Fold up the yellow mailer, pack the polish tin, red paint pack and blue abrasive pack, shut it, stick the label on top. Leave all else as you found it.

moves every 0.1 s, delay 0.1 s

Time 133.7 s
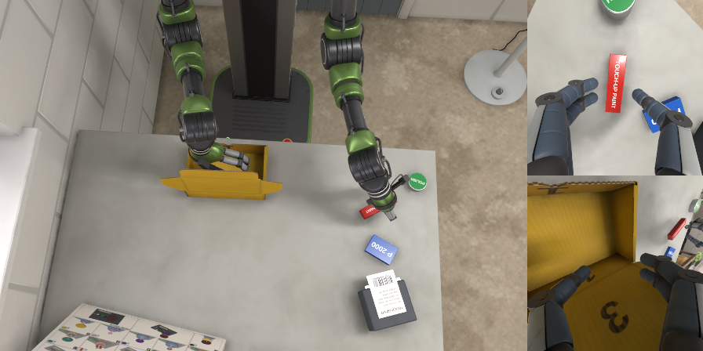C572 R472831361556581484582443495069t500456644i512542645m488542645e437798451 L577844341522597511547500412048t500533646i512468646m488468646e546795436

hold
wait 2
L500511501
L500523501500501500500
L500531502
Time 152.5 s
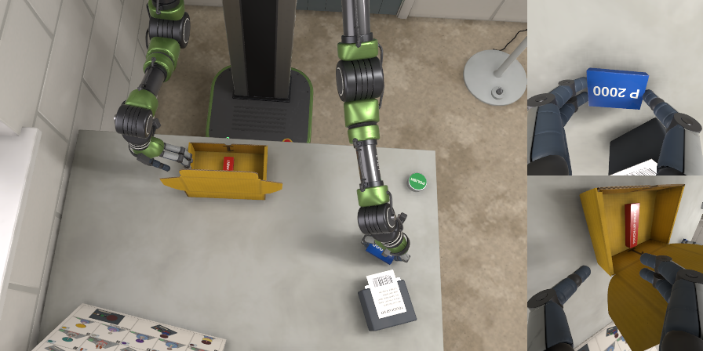C572 R432831364556581483582443496069t500456644i512542645m488542645e428799456 L578850309501600500585499447074t500547645i512456647m488456647e551771401

hold
L499492503
hold
hold
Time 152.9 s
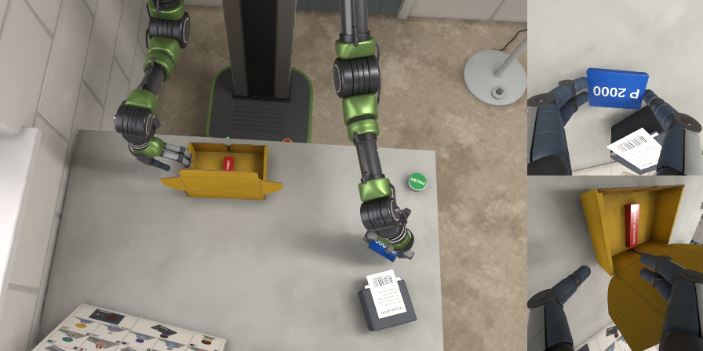C572 R432831364556581483582443496069t500456644i512542645m488542645e428799456 L578844309501600500585500447074t500547645i512456647m488456647e551773403

B500499500
B501490503
B502476506
B504463510
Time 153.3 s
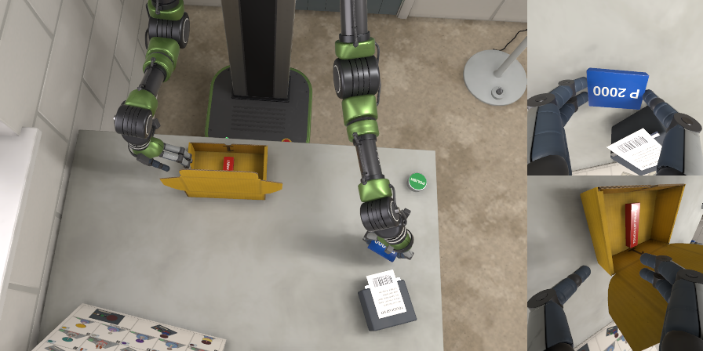C572 R431830364555582483582443497069t500456644i512542645m488542645e424799455 L577845310500600500585500448074t500547645i512456647m488456647e547773404

B504460510
B503467508
hold
hold
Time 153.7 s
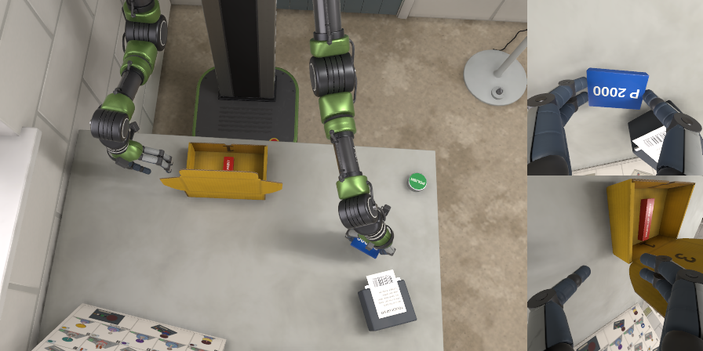C572 R416831362557580484581442498069t500456644i512542645m488542645e411799453 L563843311502600500586499449074t500547645i512456647m488456647e536773405

hold
hold
hold
hold
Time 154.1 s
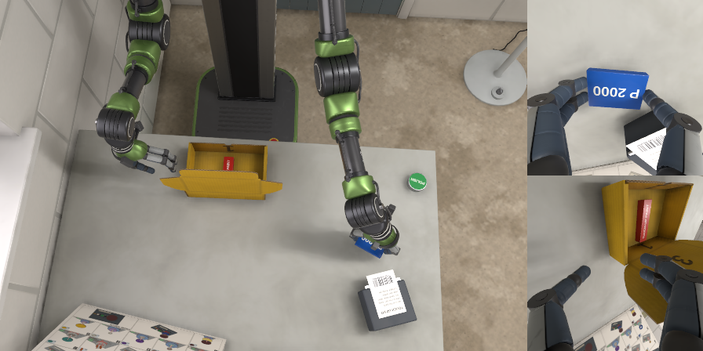C572 R422830362556582484582443499069t500456644i512542645m488542645e413799453 L569845312500600500586500450074t500547645i512456647m488456647e537773405

hold
hold
hold
hold
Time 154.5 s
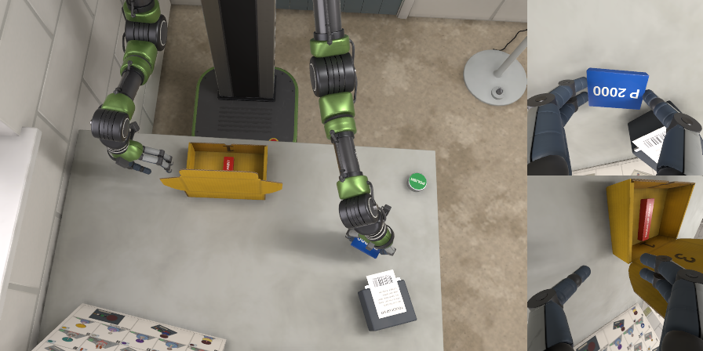C572 R418831362557581484582443498069t500456644i512542645m488542645e412799453 L566844312501600500586499449074t500547645i512456647m488456647e537773405

hold
hold
hold
L490484513500504500500
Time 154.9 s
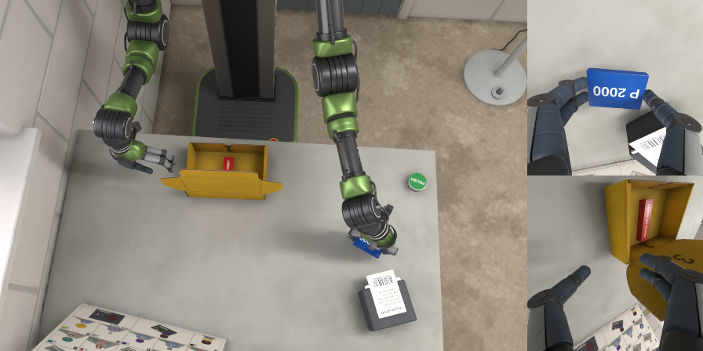C572 R420831362556581484582443498069t500456644i512542645m488542645e412799453 L567844312500600500586500449074t500547645i512456647m488456647e537773405

L483470525500508500500
L476458537500512500500
L473450544500514500500
L470445548500516500500
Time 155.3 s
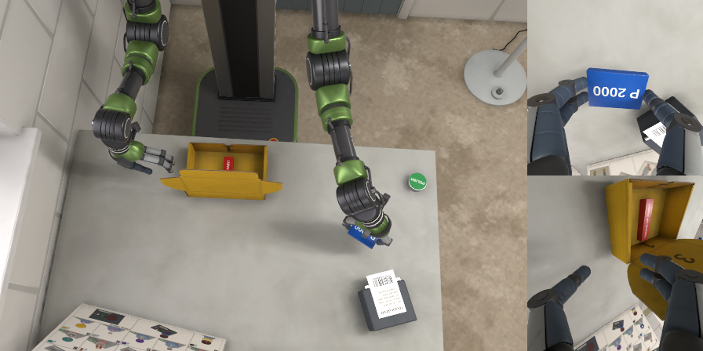C572 R419831362556581484582443498069t500456644i512542645m488542645e412799453 L561833321501600500580499440074t500547645i512456647m488456647e533785418

L467443550500516500500
L465445549501517500500
L462450549501517500500
L456459548501517500500
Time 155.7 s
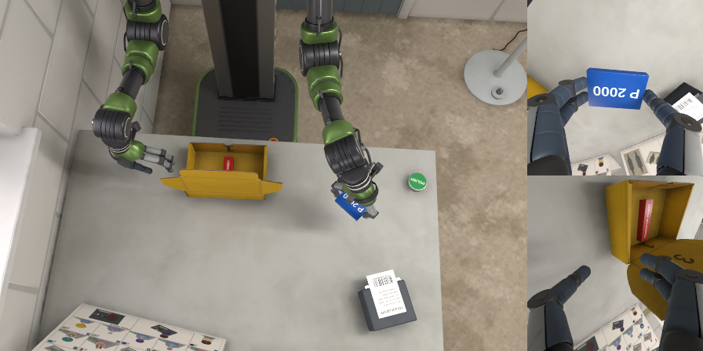C572 R419831362556581484582443498069t500456644i512542645m488542645e412799453 L549814338501600499567499426074t500547645i512456647m488456647e529793431

L447472547501516501500
L439484546501516501500
L434493545501517501500
L431498544501517500500
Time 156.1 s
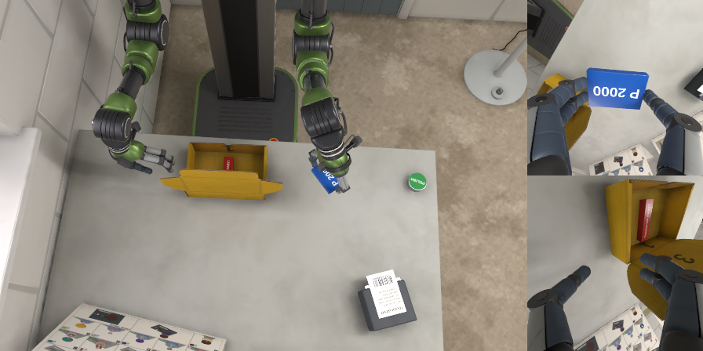C572 R419831362556581484582443498069t500456644i512542645m488542645e412799453 L530807353500600499551499414074t500547645i512456647m488456647e524797442

L430500544501517500500
L430500544501517500500
L430500544501516501500
L432502540501516501500
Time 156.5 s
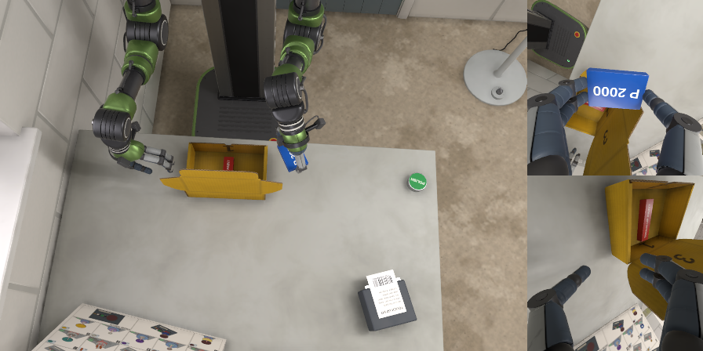C572 R419831362556581484582443498069t500456644i512542645m488542645e412799453 L506807368501600499533499406074t500547645i512456647m488456647e520800453

L437509533501516501500
L445519520501517501500
L456533503500517501500
L467545487500516501500
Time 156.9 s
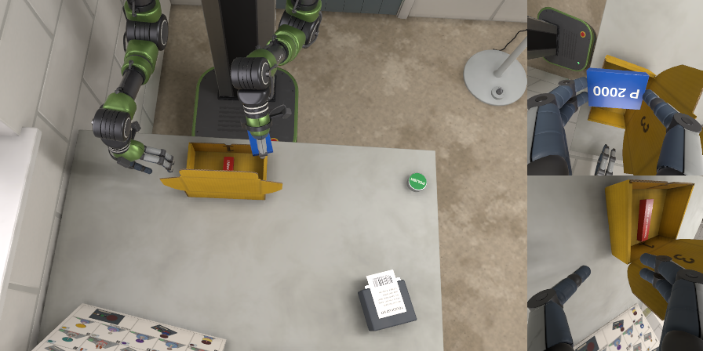C572 R419831362556581484582443498069t500456644i512542645m488542645e412799453 L487812376501600500515500401074t500547645i512456647m488456647e518801459

L477556475500515501500
L485563471500513501500
L492565476500510501500
L496563485499506501500
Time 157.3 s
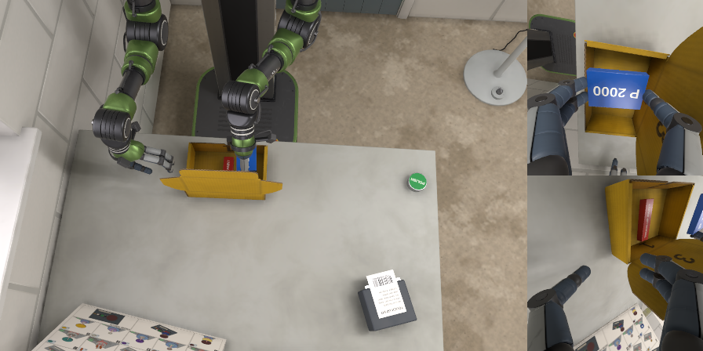C572 R419831362556581484582443498069t500456644i512542645m488542645e412799453 L480832367501600501499501400074t500547645i512456647m488456647e518801458

L498558494499503501500
L500550499
L501540500
L501529501
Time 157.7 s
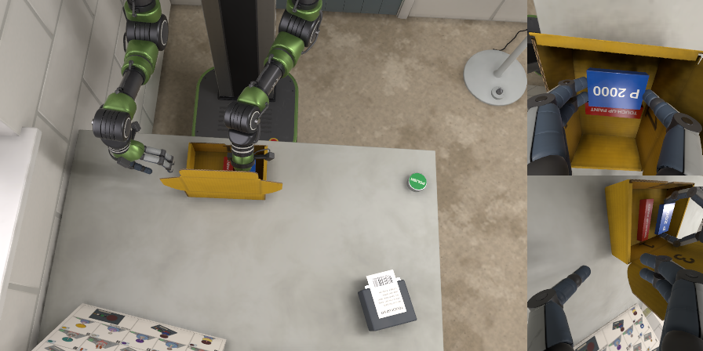C572 R419831362556581484582443498069t500456644i512542645m488542645e412799453 L480851366500600500496500400074t500547645i512456647m488456647e519801460

L500517500
Lt500494500i500505500m500505500
Lt500499500i500501500m500501500
Lt500501500i500499500m500499500
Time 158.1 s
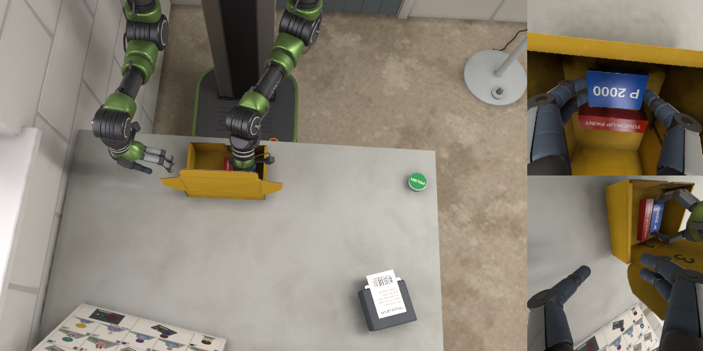C572 R419831362556581484582443498069t500456644i512542645m488542645e412799453 L479855365500600500496500400076t500548645i512455647m488455647e520801460

Lt500502500i500497500m500497500
Lt500503500i500496500m500496500
Lt500505500i500494500m500494500
Lt500505500
Lt500504500
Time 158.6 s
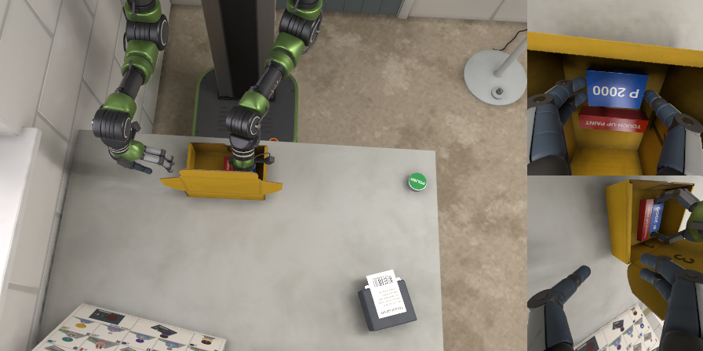C572 R419831362556581484582443498069t500456644i512542645m488542645e412799453 L479855365500600500496500400084t500552646i512450647m488451647e520801460

Lt500503500
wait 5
L501500500
Lt500500499
hold
Lt500499500
